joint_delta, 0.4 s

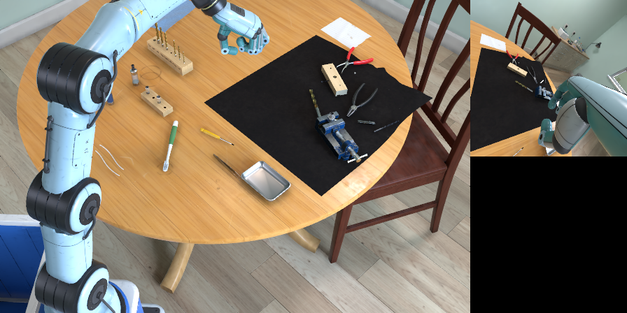R joints -68 15 4 83 -38 69 73, 604 576 265, 1 -10 -100, 100 7 0, 14, tips 20 33 129, 21 78 130, 7 52 88, -12 48 79, -25 46 71. Camera 645 -587 1241, -4 64 -77, 100 5 -1

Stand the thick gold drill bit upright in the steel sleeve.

R553621497389488469420496t501504498i500496498m500500498r500500498l500500499
